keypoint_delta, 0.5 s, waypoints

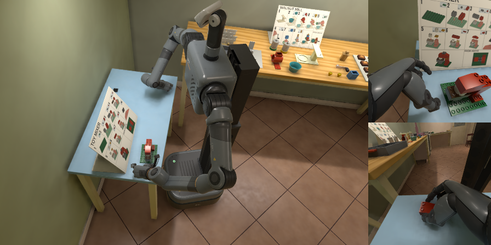R -25 1310 1369, 15 75 65, 94 9 -33, 16, tips 17 23 124, 25 68 125, 6 44 75, -13 40 66. L -137 1263 670, 4 76 64, 99 -12 8, 45, tips 17 -4 122, 27 -88 123, 6 -44 75, -13 -40 67. Base. Camera 1328, 6 79 62, 100 -7 0

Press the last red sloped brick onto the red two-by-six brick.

R499482499516502494486499505t502516496i499484494m500500496r500500496 L500500500504500500495501500t500500501i500500500m500500500r500500499
